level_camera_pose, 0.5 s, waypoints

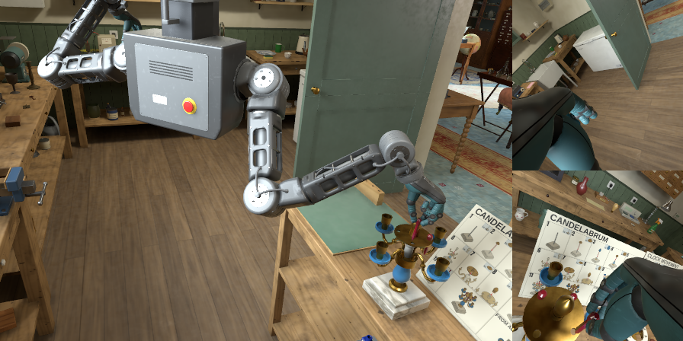R 460 541 825, 0 100 0, 99 0 -15, 7, tips 15 36 124, 24 58 126, 6 57 125, -11 43 55. L -498 290 1666, 0 100 0, -43 0 -90, 96, tips 15 12 123, 21 -106 124, 4 -106 125, -13 -107 122. Base. Camera 861, 3 46 89, 100 -6 0
R615635456500600500599500485007t500500500i500500500m500500500r500500500 L375572666500600500457500410096t500500500i500500500m500500500r500500500 B500500500

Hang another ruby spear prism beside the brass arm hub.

R615637456502600500599498485000t501508498i498494498m501497498 L375572667
